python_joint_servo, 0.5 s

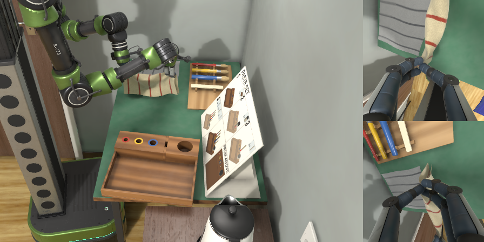R joints -16 2 106 46 -69 126, 509 14 145, 13 30 -94, -36 -87 -33, 0, tips 0 -7 142, 12 4 143, -12 1 147. L joints -41 -13 128 11 -97 129, 321 50 144, 14 34 -93, -2 -94 -35, 0, tips 0 0 143, 12 -9 148, -12 -12 143. Torso joints 718. Base. Camera 270 -1229 1017, 17 72 -67, 98 -20 3
right.servo_j([-0.275, 0.032, 1.842, 0.806, -1.205, 2.207])
right.gripper.move(0.000)
right.move_thumb(0.000, -0.007, 0.142)
right.move_index(0.012, 0.004, 0.143)
right.move_middle(-0.012, 0.001, 0.147)
left.servo_j([-0.717, -0.231, 2.237, 0.192, -1.696, 2.255])
left.gripper.move(0.000)
left.move_thumb(0.000, 0.000, 0.143)
left.move_index(0.012, -0.009, 0.148)
left.move_middle(-0.012, -0.012, 0.143)
torso.move(0.718)
base.move(0.000, 0.000, 0.000)

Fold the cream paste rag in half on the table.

right.servo_j([-0.077, -0.041, 1.706, 1.050, -1.224, 1.903])
right.move_thumb(0.000, 0.008, 0.134)
right.move_index(0.012, -0.002, 0.139)
right.move_middle(-0.012, -0.018, 0.136)
left.servo_j([-0.915, -0.131, 1.957, 0.088, -1.570, 2.419])
left.move_thumb(0.000, -0.017, 0.131)
left.move_index(0.012, 0.013, 0.137)
left.move_middle(-0.012, -0.005, 0.140)
